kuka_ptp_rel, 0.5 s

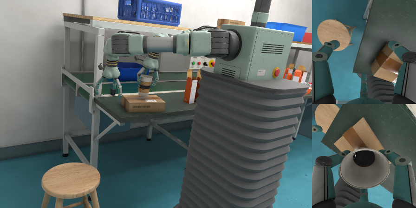R joints 95 -18 -110 56 -102 76 -48, 537 206 936, 16 13 -98, 19 -98 -10, 71, tips 0 -43 146, 39 23 147, -36 21 147. L joints 79 53 -89 75 -118 86 -45, 578 395 878, 12 -8 -99, 73 -67 14, 126, tips 0 71 147, 62 -36 147, -62 -36 146. Torso joints 388. Camera -662 987 1256, 77 -56 -29, -56 -82 12

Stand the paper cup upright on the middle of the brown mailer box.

R: PTP_REL {A1 -1.67, A2 -0.89, A3 -0.63, A4 -1.99, A5 -0.30, A6 -0.80, A7 -0.51}
R: GRIP(56.4)
L: GRIP(126.5)
